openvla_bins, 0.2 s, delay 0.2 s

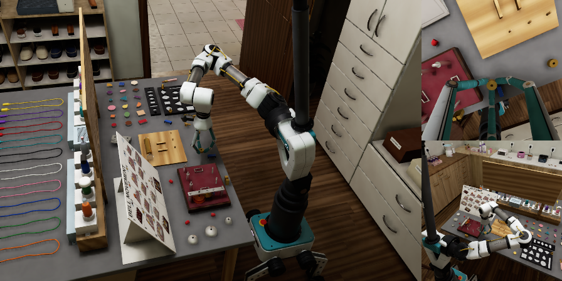R -44 44 1688, -6 74 67, 62 -50 61, 18, tips 0 -15 198, 13 8 199, -14 8 199. Base. Camera 1228, 6 -74 -67

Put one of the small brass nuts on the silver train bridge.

135 138 111 130 90 93 5 128 128 128 128 128 128 129 128 128 128 128 128
